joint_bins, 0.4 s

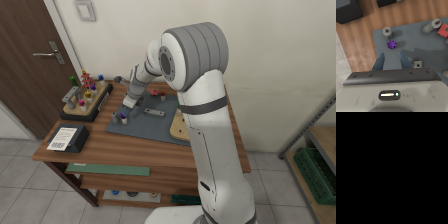R joints -25 28 102 30 36 -68, 567 311 105, 13 38 -92, 95 -32 0, 43. Torso joints 437. Camera 5 147 651, 71 -3 -71, -5 -100 0

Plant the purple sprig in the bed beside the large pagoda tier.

124 135 122 127 125 130 99 128
